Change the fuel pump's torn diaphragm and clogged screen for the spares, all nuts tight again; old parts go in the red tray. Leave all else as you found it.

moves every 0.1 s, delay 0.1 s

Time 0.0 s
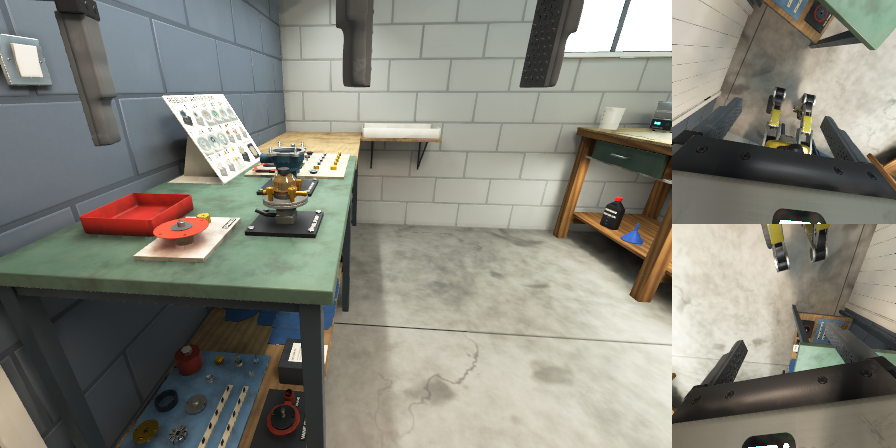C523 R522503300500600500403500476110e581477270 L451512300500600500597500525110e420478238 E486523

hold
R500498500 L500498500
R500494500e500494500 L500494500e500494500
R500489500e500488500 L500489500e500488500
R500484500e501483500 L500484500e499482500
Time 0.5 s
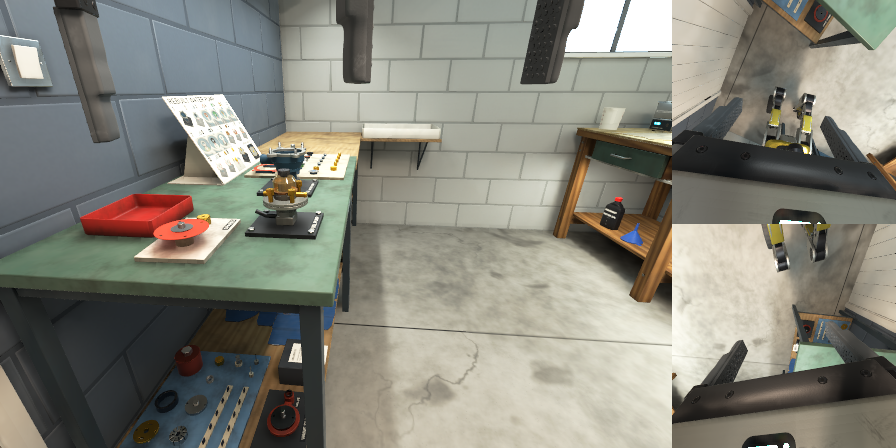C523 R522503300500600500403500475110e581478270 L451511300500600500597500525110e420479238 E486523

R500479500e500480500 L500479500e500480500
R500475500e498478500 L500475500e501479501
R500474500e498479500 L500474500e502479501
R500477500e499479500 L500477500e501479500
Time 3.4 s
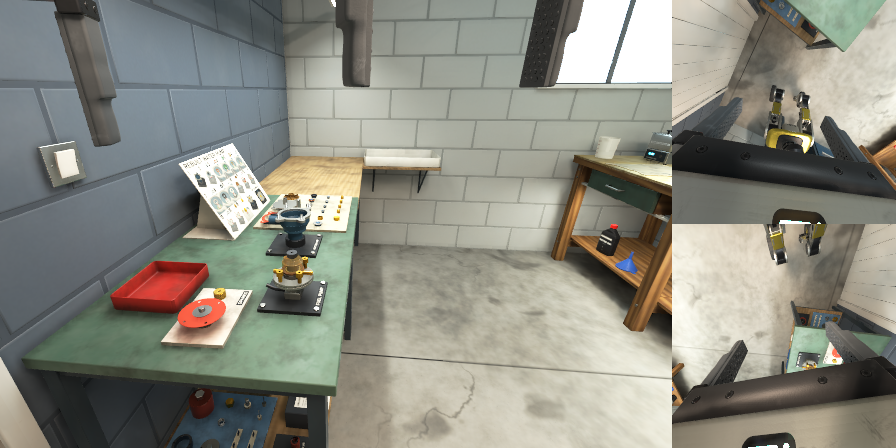C523 R522503300500600500403500475110e581477269 L451512300500600500597500525110e420479239 E486523

B546502548
L497501502 B555503556
R498500501 B560503562
L499500500 B562504565
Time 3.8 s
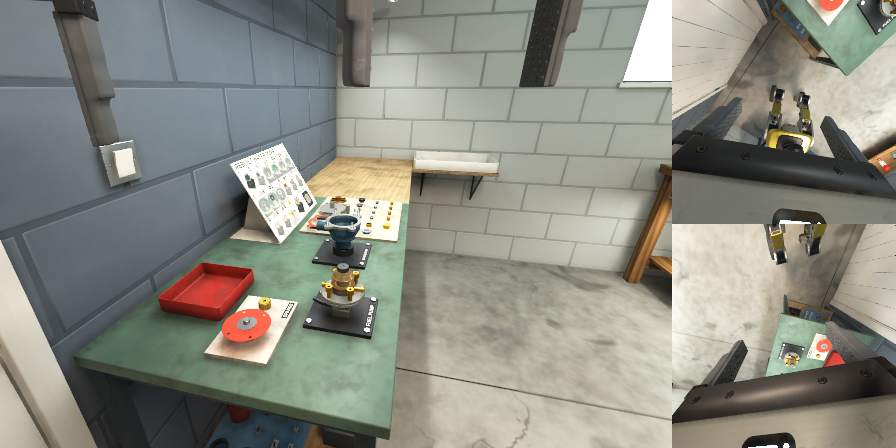C523 R522503300500600500403500475110e583477265 L451512299500600500597500525110e421478237 E486523

B561504564
B556503559
B549502552
B539502542
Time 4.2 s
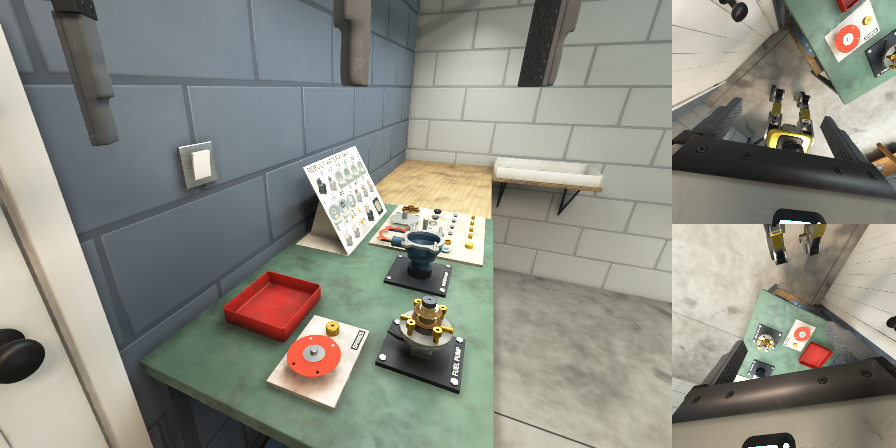C523 R522503300500600500403500475110e581477270 L451512299500600500597500525110e420478238 E486523

B527501529
R501499498 B514501515
L502499498
hold
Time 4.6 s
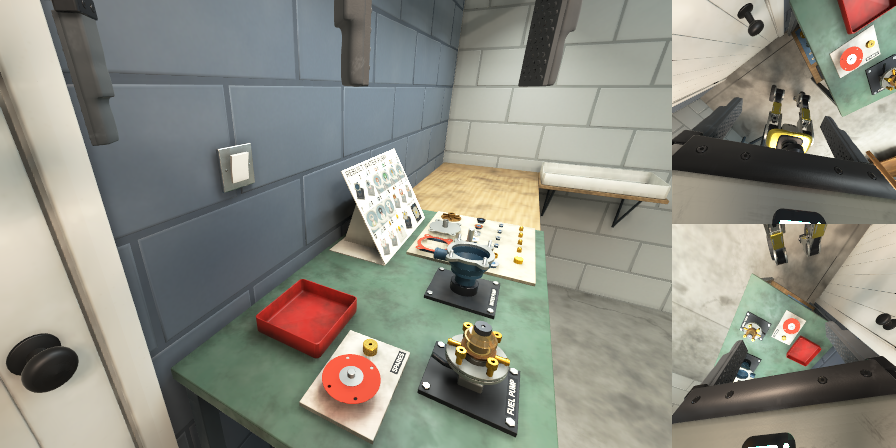C523 R522503300500600500403500476110e581477269 L451512299500600500597500525110e420478238 E486523

hold
L500500501
R500501501
hold
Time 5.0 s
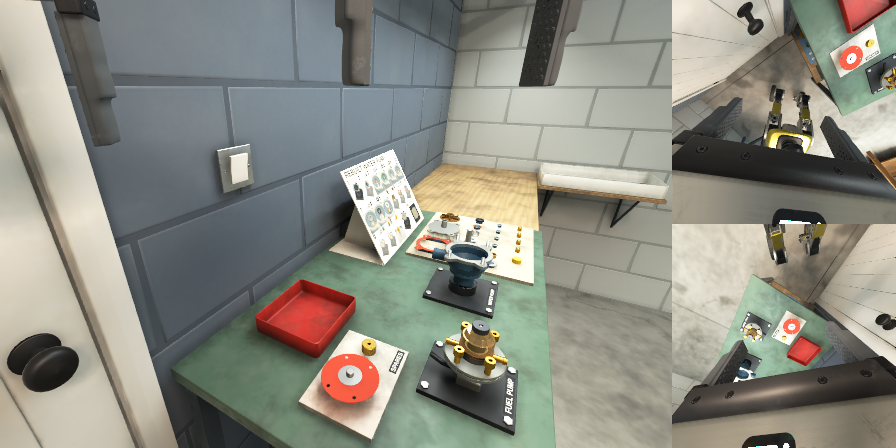C523 R522503300500600500403500475110e581477270 L451512300500600500597500525110e420478238 E486523

hold
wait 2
E492509
E476529
E459548
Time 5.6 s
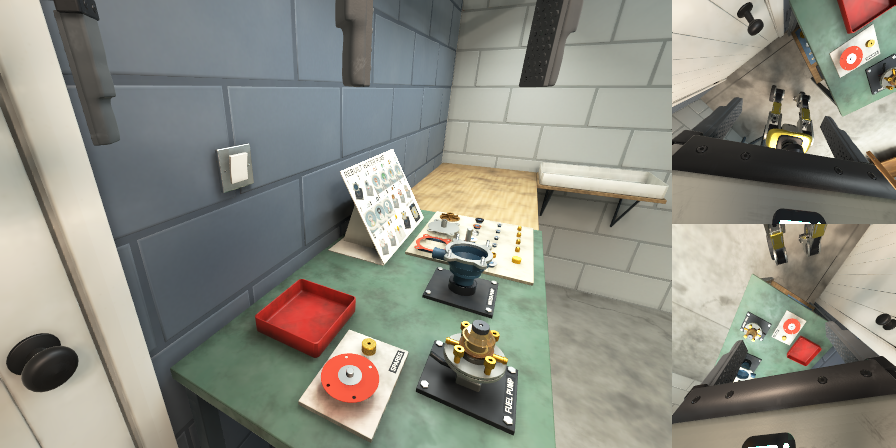C524 R522503300500600500403500475110e581477271 L450512299500600500597500525110e420478238 E486524

E456552
E468537
hold
hold
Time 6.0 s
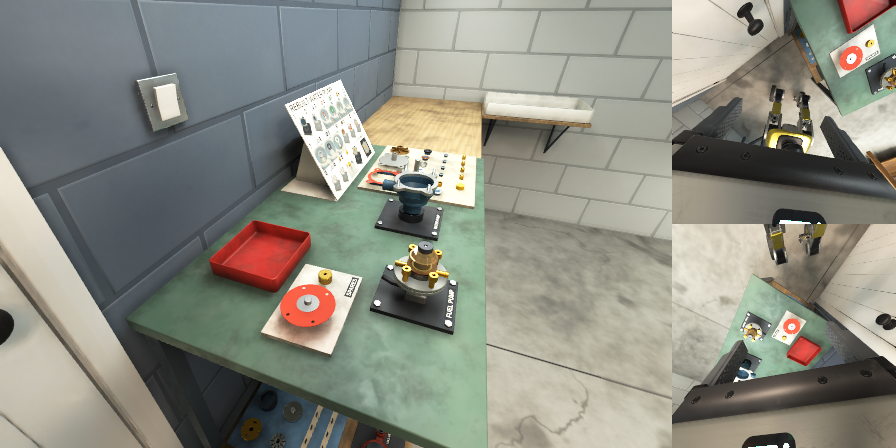C535 R509498302500600500409500460110e572472283 L439507290500600500591500541110e419474224 E476535

hold
hold
hold
hold
R502505504500511500497e503504506
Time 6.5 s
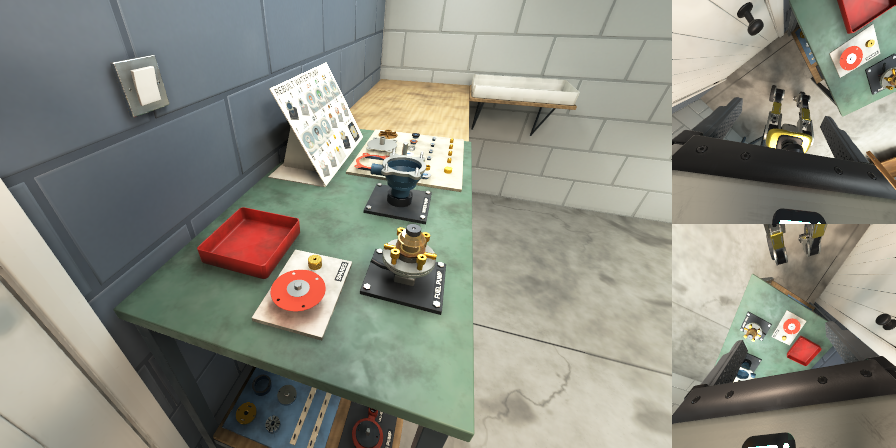C536 R508498302500600500409500458110e571472284 L438506289500600500590500543110e419473223 E475536

R505510509500523500492e507507509
R509516514500536500500e511508509
R511520517500547500493e513510510
R512522520500553500500e514512512
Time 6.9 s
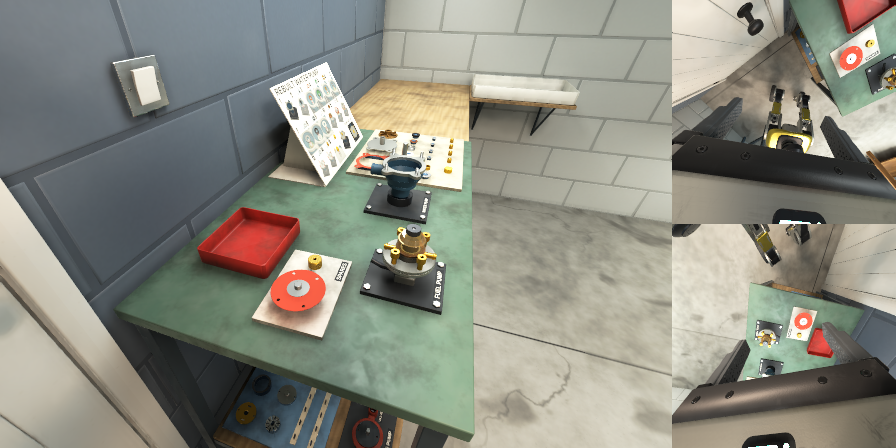C536 R510503307500600500400500497095e574474287 L438506289500600500591500543110e419473222 E475536

R513524521500556500494e514513512
R513524521500557500500e514514512
R513524520500557500494e513516513
R513524520500557500500e512515512
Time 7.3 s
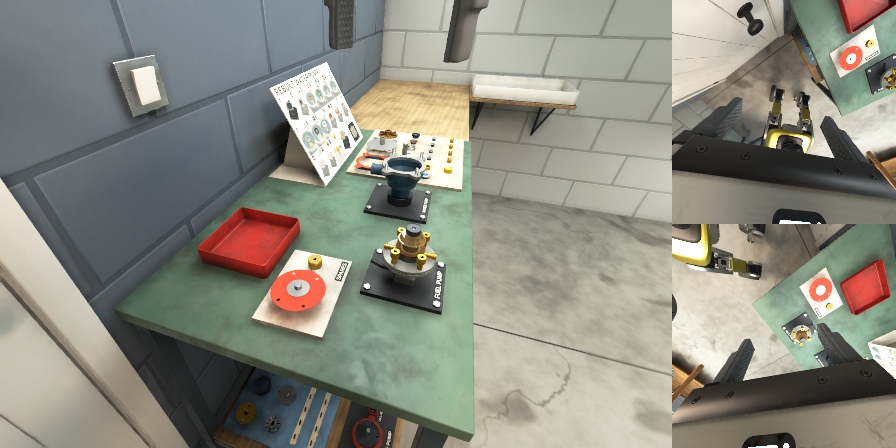C536 R516513316500600500431500572083e580480292 L438506289500600500590500543110e419473222 E475536

R512524521500557500494e511513509
R512524521500557500500e511513509
R513524521500557500494e511514509
R513524520500557500500e510517510
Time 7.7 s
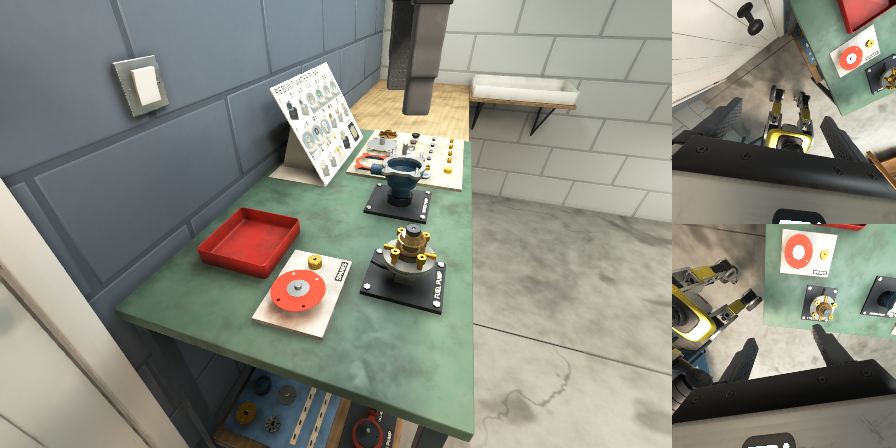C536 R521524325500600499509501600071e585486297 L438506289500600500591500543110e419473223 E475536

R513524520500557500494e509516509
R512523521500557499500e508514508
R513523521501557499494e507513507
R513524521501557500500e508514506
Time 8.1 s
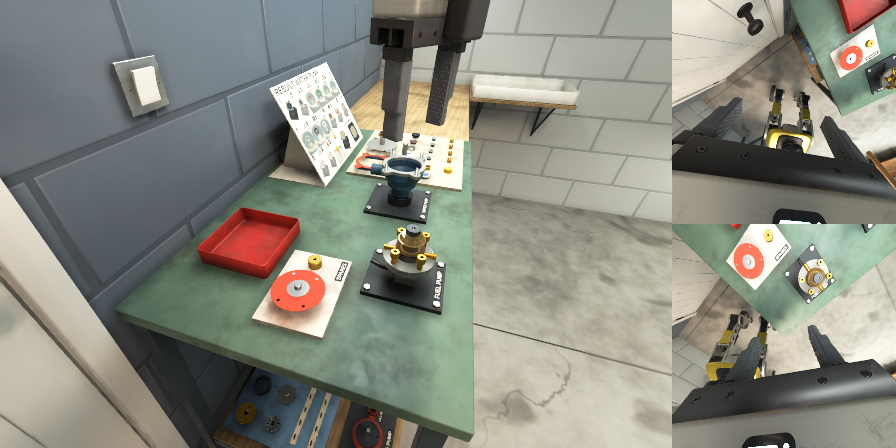C536 R527534334500600499581500558059e589493301 L438506289500600500591500543110e419473223 E475536

R513524520500557500493e507514506
R512524521500557500500e506516507
R512524521500557500494e505514506
R513524521500557500500e506515506
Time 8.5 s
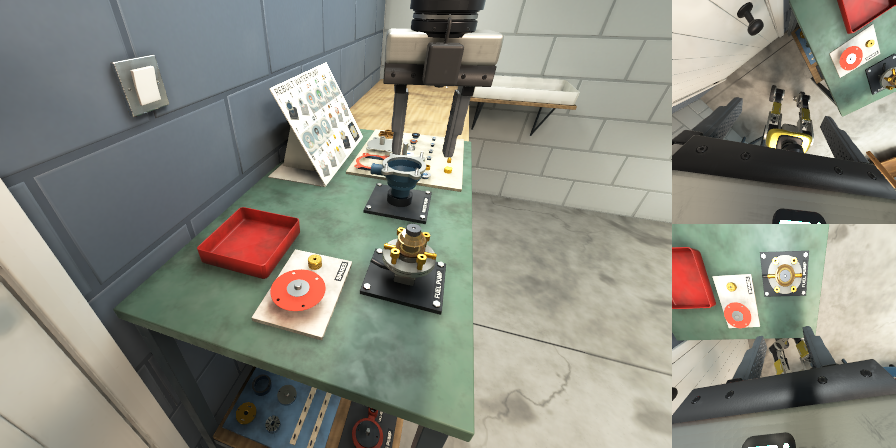C536 R532545343500600500597500477046e592499304 L438506289500600500590500543110e419473223 E475536

R513523520501557500494e505514506
R512523520500556500500e504516507
R511524519500553500500e502515507
R509527515500541500500e503516506
